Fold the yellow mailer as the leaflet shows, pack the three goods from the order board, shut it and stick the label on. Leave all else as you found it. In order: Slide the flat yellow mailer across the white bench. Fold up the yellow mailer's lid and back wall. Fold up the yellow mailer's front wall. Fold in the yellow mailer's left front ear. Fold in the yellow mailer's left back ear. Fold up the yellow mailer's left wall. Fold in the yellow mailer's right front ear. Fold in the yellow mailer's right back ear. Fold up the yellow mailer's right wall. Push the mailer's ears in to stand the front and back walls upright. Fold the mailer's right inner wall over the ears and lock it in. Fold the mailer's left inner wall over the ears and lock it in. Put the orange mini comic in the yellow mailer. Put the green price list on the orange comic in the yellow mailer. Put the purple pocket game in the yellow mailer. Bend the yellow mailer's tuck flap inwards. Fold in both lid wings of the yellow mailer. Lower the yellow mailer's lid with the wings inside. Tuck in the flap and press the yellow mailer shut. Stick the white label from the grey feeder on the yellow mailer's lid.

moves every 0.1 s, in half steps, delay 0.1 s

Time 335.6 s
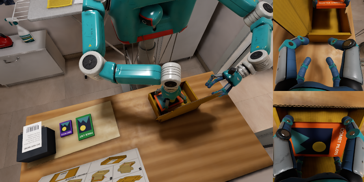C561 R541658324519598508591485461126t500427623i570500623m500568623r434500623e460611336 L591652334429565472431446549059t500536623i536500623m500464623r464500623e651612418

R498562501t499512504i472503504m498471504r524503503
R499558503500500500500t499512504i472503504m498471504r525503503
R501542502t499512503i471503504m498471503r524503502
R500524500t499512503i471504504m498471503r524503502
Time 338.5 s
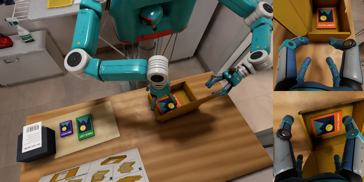C561 R524648320518598504579488440126t500428623i571500623m500571623r429500624e447607334 L591653334429564472431446549059t500536623i536500623m500464623r464500623e651613418

R402490472502542506500e425496515
R402492472503542508500e424494519
R402496472503542508500r499500500
R402498472504542505500
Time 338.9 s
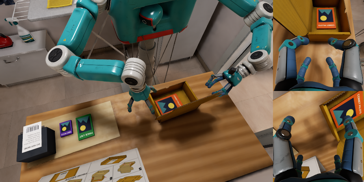C561 R503647314514599501557493418126t500429623i572500624m500572623r429500623e430606337 L591652334429564472431446549059t500536623i536500623m500464623r464500623e651612418

R400500472504542505500
R402502472502542506500
R404504473502542506500
R407506474502542506500
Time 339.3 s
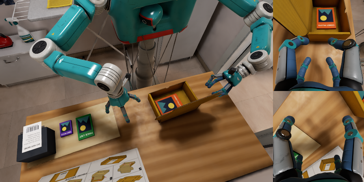C561 R482648307511599499528496404126t500429623i572500624m500572623r428500623e415603343 L591652334429564472431446549059t500536623i536500623m500464623r464500623e651612418

R409506474502540506500
R411508473504540505500
R411512473504540505500
R415516474502538506500
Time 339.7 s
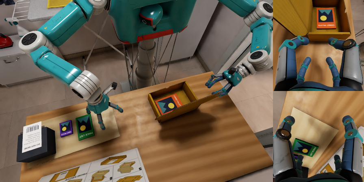C561 R462650302506600499498499400126t500429623i572500624m500572623r428500623e405600349 L591652334429564472431446549059t500536623i536500623m500464623r464500623e651612418

R420518476501534504500
R425524479501534504500
R432530481502534506500
R444540483502532506500
